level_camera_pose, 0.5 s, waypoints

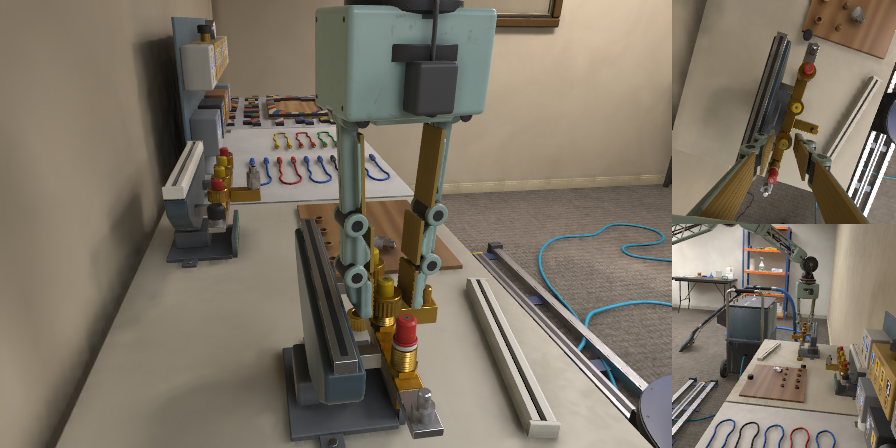R 50 230 398, 0 100 0, 94 0 33, 39. Base. Camera 379, 0 39 92, 100 -1 0
R513557350500600500594500533039 B500500500

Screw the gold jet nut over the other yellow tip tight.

R512557349500600500541500591039 B500499500
